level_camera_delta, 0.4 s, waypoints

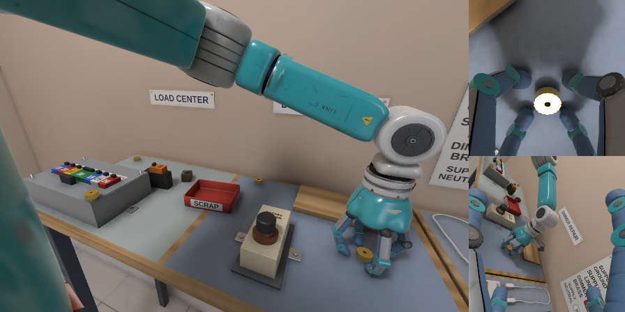R 400 -16 -51, -64 7 76, 76 -4 64, 126, tips 0 -73 123, 72 0 123, 0 72 123, -72 0 123. L 225 288 265, -1 100 -1, 97 0 -23, 42, tips 0 28 123, 28 0 123, 0 -28 123, -28 0 123. Base. Head 48 22. Camera 1150, 0 37 93, 100 0 0

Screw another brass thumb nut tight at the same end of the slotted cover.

R500500500 L500500500500499500480t500488500i489500500m500511500r512500500 B500500500
